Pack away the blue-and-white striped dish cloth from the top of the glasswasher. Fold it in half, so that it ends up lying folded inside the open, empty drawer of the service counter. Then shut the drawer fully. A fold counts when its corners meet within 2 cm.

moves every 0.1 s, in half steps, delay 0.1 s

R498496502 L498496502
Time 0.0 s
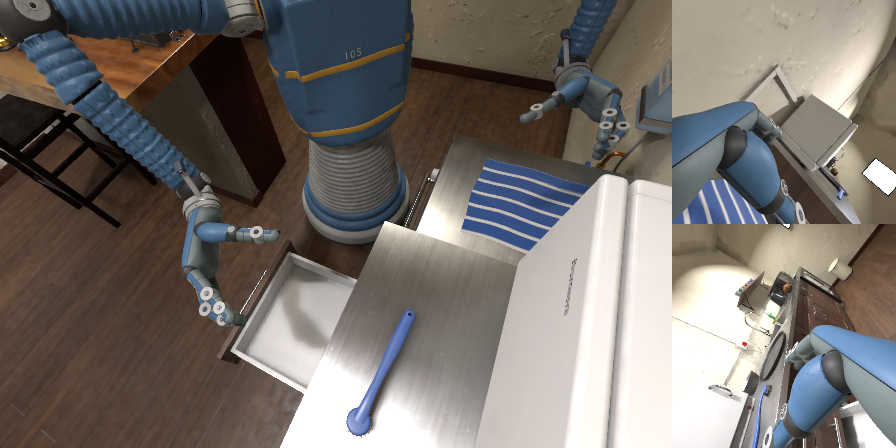C559 R441653310590497458458516410154t526483696i537667699m507668700r478668694e357562402 L628660404425510434438526574154t526517696i537333699m507332700r478331694e657568502

Li499500500m500503500
Li496500500m500531498r500517502
Li493500499m501569477r500566490
L500498502i492500499m503585440r502593454
Li494499499m503561433r504579417
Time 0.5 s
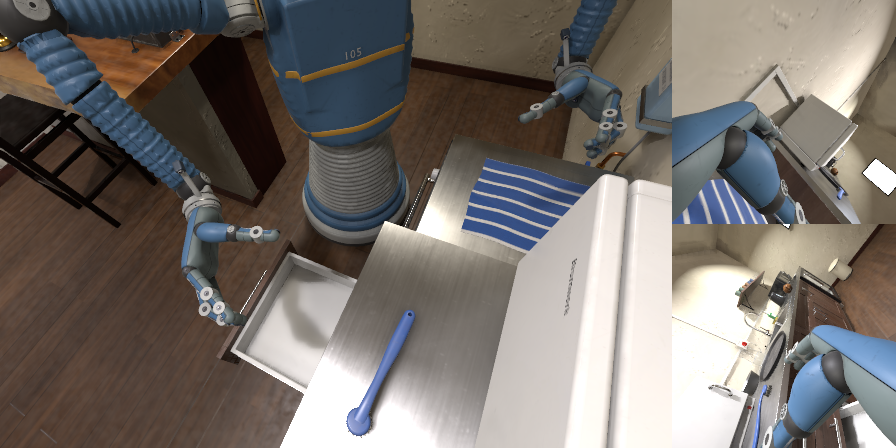C559 R441653310590497458459516410154t526483696i537667699m507668700r478668694e357562402 L627660404425510434438526574131t526517696i531334698m508387686r478379691e657568502

Lm503526453r504536427
Lm501506482
Lm500502490r500499489
Lm500500493
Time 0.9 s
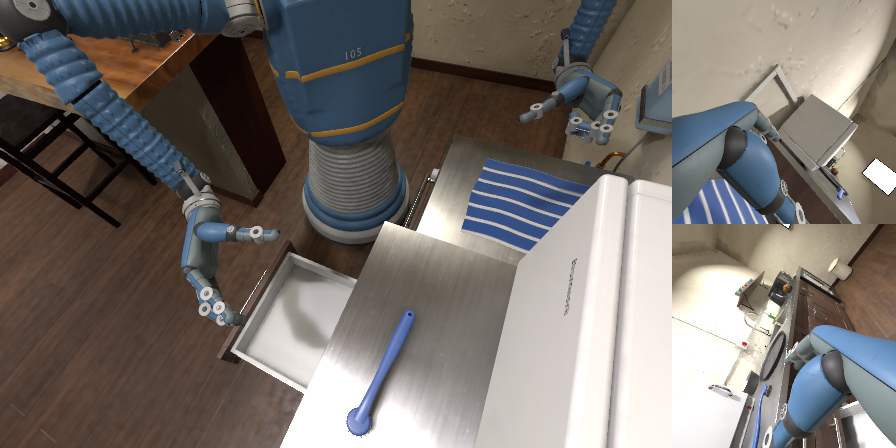C559 R441653310590497458459516410154t526483696i537667699m507668700r478668694e357562402 L628660404425510434438526574111t527518696i527332697m511430626r482436608e657568502

Ri499500500m500497500 Lr500500499
Ri496500500m500469498r500484502
Ri493500499m501430477r500434490
Ri492500499m503415440r502407454
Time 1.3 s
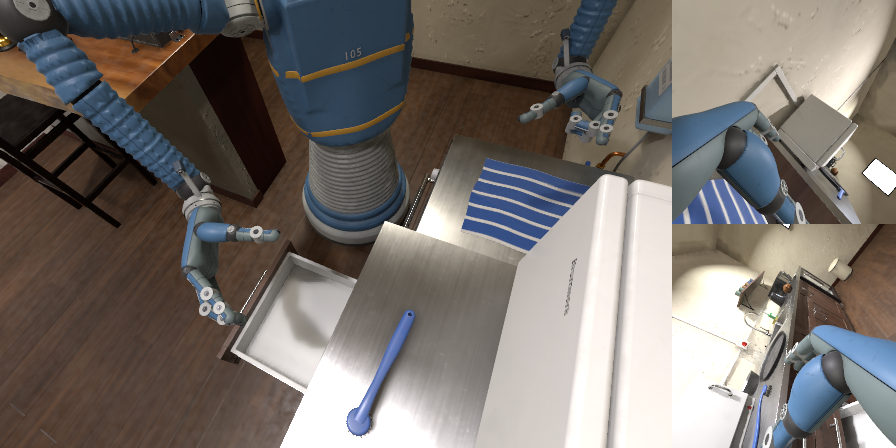C559 R441653310591497458459516410148t526483696i534667698m507647699r478658695e357562402 L628660404425510434438526574111t526518696i527332697m511430620r482435607e657568502

Ri494501499m503439433r504421417
Rm503475453r504464427
Rm501494482
Rm500498490r500500489
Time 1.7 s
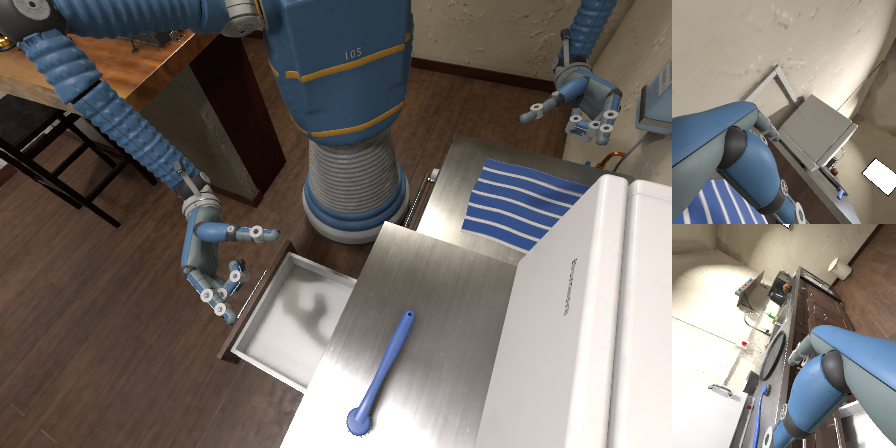C559 R440653310591497458459516410111t526482696i527668697m510571628r482564612e357562402 L628660404425510434438526574111t527518696i527332697m511430620r482435607e657568502

Rm500499493
R513494511498496504500t500508502i499484503m500500495 L500498502504498500500t500492502i499516503
R539490526496492515500t500512502i499480503 L500502502510492497500t500489502i499520503
R567482542491486527500i500483501 L500506502518486496500t500489501i500517501
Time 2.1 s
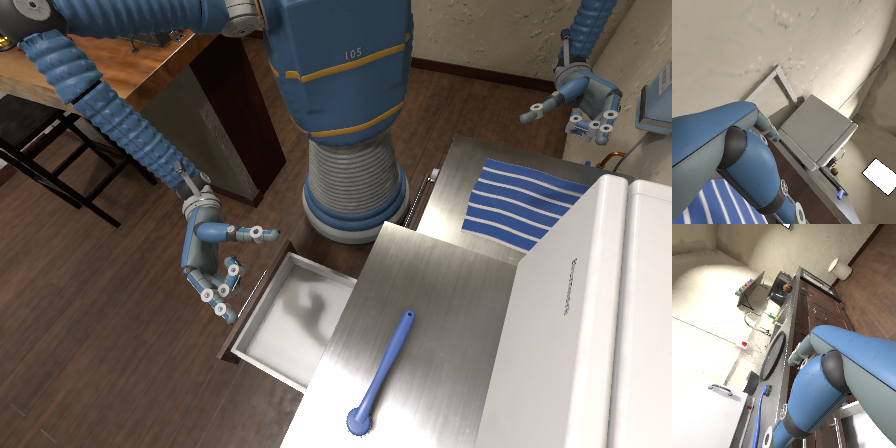C559 R441653310591498458459515410101t527487698i526658700m510570620r481564607e358561402 L628660404426511434438525574101t527513698i526342700m511430620r482435607e657567502

R591478556490482535500t500512500i500490500 L502510500521482493500t500488500i500510500
R604474562489478540500t500510500i500490500 L502510500525480493500t500490500i500510500
R610476566489476542500t500510500i500488500 L504512500527480491500t500489500i500512500
R610474566487474542500t500510500i500490500e611414499 L504512498529480491500t500489500i500510500
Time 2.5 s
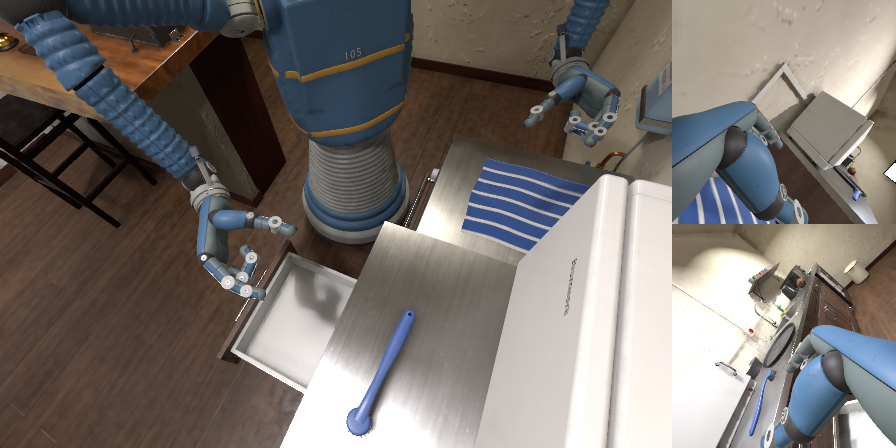C559 R456651318593514467466504406077t527502698i526641700m510570620r481564607e369549401 L628663403433521429431519570078t527498698i526359700m511430620r482435607e653558502

R611476568487474542500t500510500i500490500 L502512498529480491500t500489500i500510500
R613474567487474542500t500509500i500489500 L502510498527480493500t500490500i500511500
R615476569487474542500t500509500i500489500 L502512498527480493500t500490500i500511500
R619478567487474542500t500509500i500488500e640418530 L502512498527480491500t500490500i500512500
